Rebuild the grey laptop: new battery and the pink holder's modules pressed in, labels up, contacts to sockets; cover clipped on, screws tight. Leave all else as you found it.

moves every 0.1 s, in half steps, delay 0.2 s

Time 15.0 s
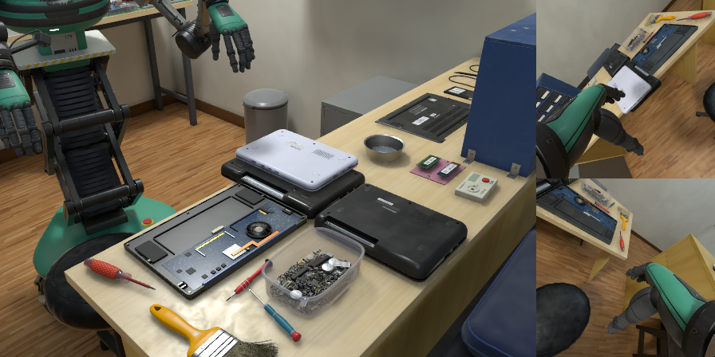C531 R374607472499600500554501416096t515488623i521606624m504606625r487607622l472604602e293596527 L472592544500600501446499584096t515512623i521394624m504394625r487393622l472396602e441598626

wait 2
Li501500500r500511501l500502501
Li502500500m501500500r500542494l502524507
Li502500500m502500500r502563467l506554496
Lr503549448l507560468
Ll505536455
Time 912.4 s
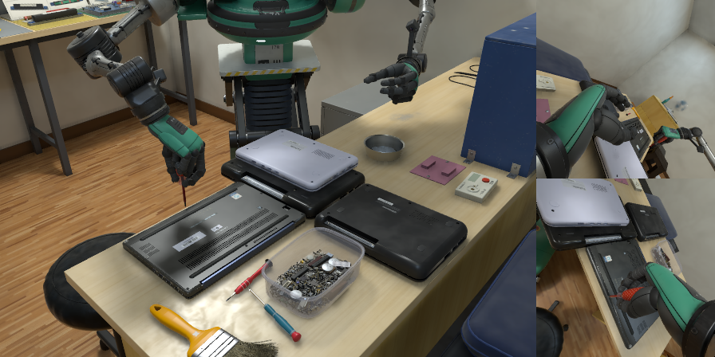C531 R455623455483598498598517493009t516533624i524558625m506556625r490543556l478542551e399579526 L558595508410500456456500590042t515482624i523425626m506425625r490460566l479461560e615562624

R499500504502392501500
R499500504502392501500t501516495i498491497
R497500503502398501500e537464463
R499500502500434503500
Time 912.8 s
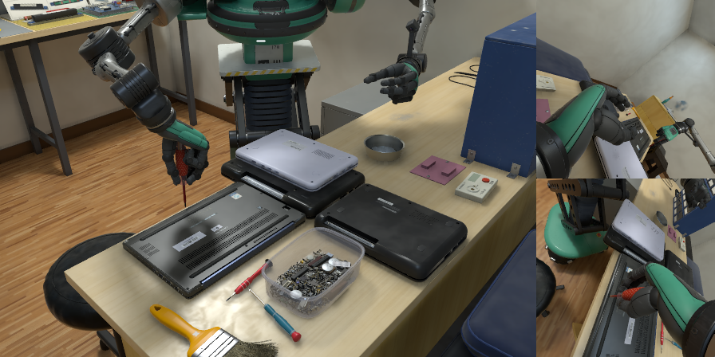C531 R455623455490599487574517565009t516533624i524558625m506556625r490543556l478542551e409576516 L558594508410500456456500590042t515482624i523425626m506425625r490460566l479461560e615562624

hold
R499500502500496500500
hold
hold
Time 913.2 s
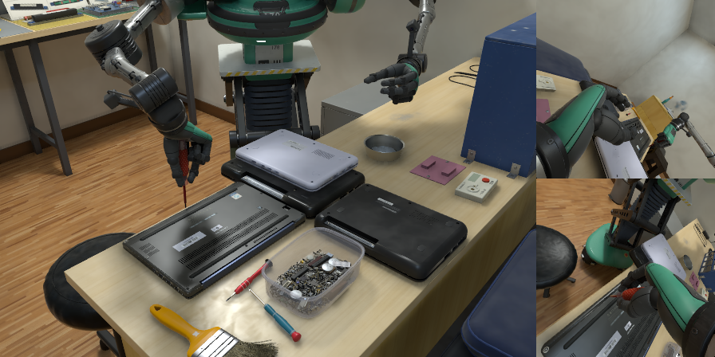C531 R455623455497599484535516592010t516533624i524559625m506556625r490543556l478542551e414572511 L558595508410500456456500590042t515482624i523425626m506425625r490460566l479461560e615562624

R501502498
R503504497
R501504498
R498504499
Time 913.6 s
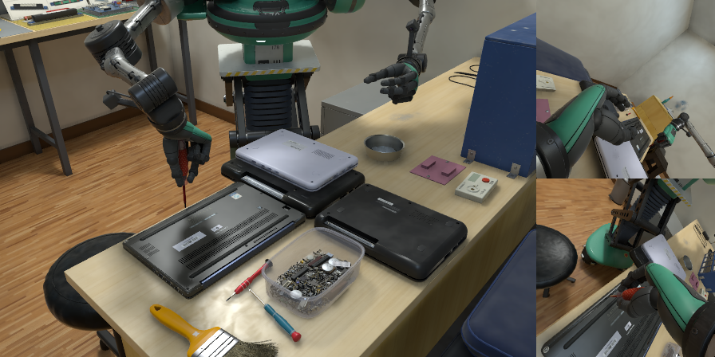C531 R455623455497599484535516592010t516533624i524559625m506556625r490543556l478542551e414572511 L558594508410500456456500590042t515482624i523425626m506425625r490460566l479461560e615562624

hold
hold
R500500500500504500500
R501502498500514500500
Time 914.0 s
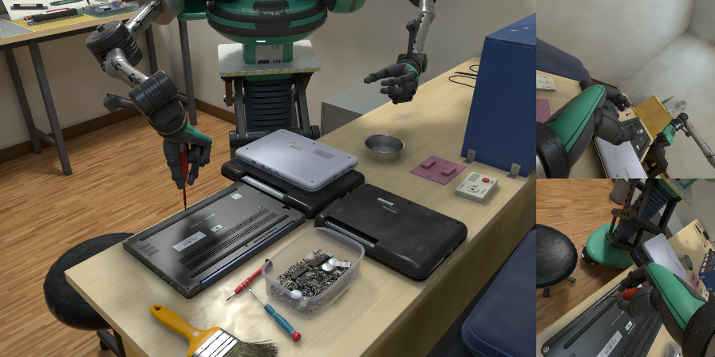C531 R455624455497599484535516592010t516533624i524559625m506556625r490543556l478542551e415572511 L558594508410500456456500590042t515482624i523425626m506425625r490460566l479461560e615562624

R501504498500528500500
R501504498500544500500
R501504498500558500500
R500504497500574500500
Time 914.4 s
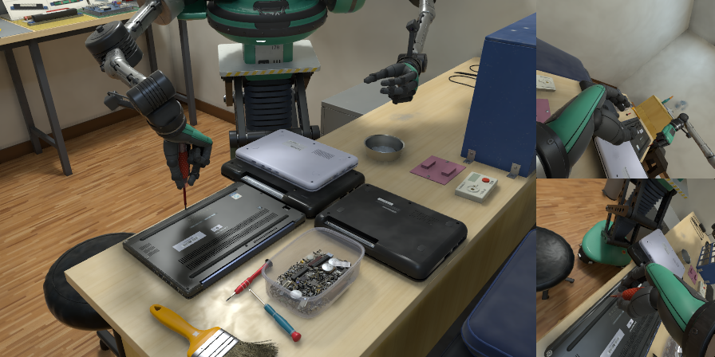C531 R455624455495599484544516588009t516533624i524559625m506556625r490543556l478542551e414573512 L558594509410500456456500590042t515482624i523425626m506425625r490460566l479461560e615562624

R498504496500586500500
R498504496498590499500
R498504499498586499500
R497504500501572498500
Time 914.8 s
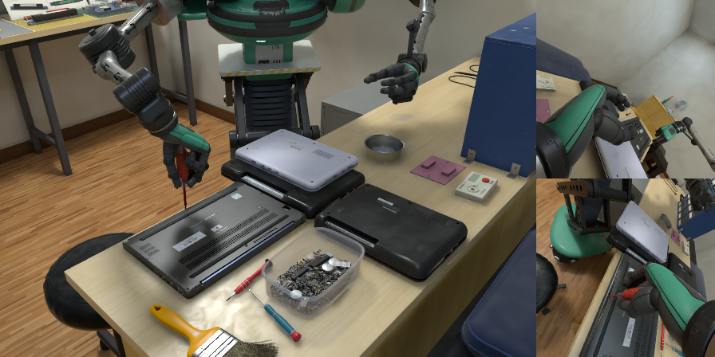C531 R455624454487598488581517555009t516533624i524558625m506556625r490543556l478542551e408575517 L558595509410500456456500590042t515482624i523425626m506425625r490460566l479461560e615562624

R497506500501554498500
R500506500500532500500
hold
hold
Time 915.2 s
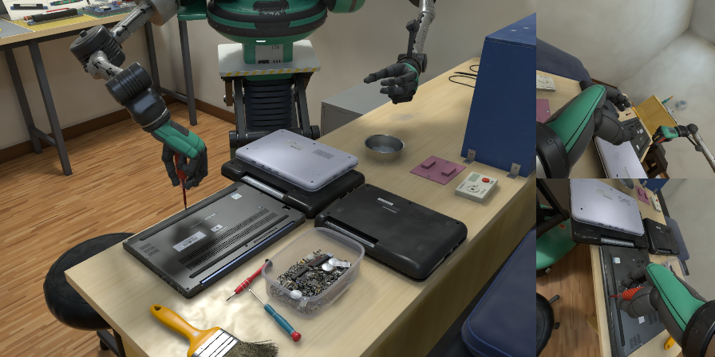C531 R455624454484599496598517507009t515533624i524558625m506556625r490543556l478542551e400577523 L558594509410500456456500590042t515482624i523425626m506425625r490460566l479461560e615562624

hold
R497504500500508500500
R497504500500522500500
R498504499500538500500
